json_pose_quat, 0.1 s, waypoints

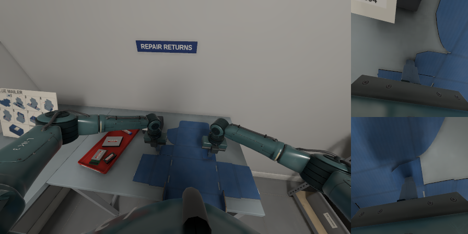R 483 -130 20, 0 1 -100, -1 -100 -1, 0. L 489 156 14, 1 -1 -100, -2 -100 1, 0. Base. Head 7 40. Camera 112 11 579, 76 9 -64, 12 -99 0
{"right": {"position": [0.483, -0.130, 0.020], "rotation": [0.007, -1.000, 0.005, -0.002], "gripper": 0.000}, "left": {"position": [0.489, 0.156, 0.014], "rotation": [0.007, 1.000, -0.008, 0.005], "gripper": 0.000}, "base": [0.000, 0.000, 0.000], "head": [0.119, 0.701]}

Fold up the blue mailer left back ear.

{"right": {"position": [0.482, -0.130, 0.014], "rotation": [0.004, -1.000, 0.004, -0.004]}, "left": {"position": [0.489, 0.135, 0.012], "rotation": [0.008, 1.000, -0.004, 0.003]}, "head": [0.111, 0.689]}
